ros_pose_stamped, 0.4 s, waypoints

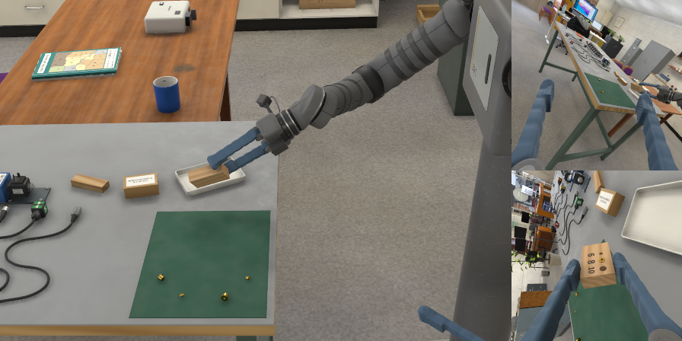R 659 62 99, 85 26 -45, -22 -60 -77, 48. L 320 676 185, 89 -45 -7, -40 -83 38, 124. Camera 458 1322 932, 8 -83 -56, -100 -7 -4
right_pose: {position: {x: 0.6591, y: 0.0618, z: 0.0993}, orientation: {x: -0.793, y: 0.310, z: -0.412, w: 0.324}}
right_gripper: {position: 0.0483}
left_pose: {position: {x: 0.3201, y: 0.6763, z: 0.1846}, orientation: {x: 0.731, y: -0.028, z: 0.619, w: 0.287}}
left_gripper: {position: 0.1240}

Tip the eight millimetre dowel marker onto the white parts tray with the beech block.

right_pose: {position: {x: 0.6723, y: -0.0190, z: 0.0979}, orientation: {x: -0.694, y: 0.531, z: -0.305, w: 0.379}}
right_gripper: {position: 0.0388}
left_pose: {position: {x: 0.3201, y: 0.6763, z: 0.1845}, orientation: {x: 0.731, y: -0.028, z: 0.619, w: 0.287}}
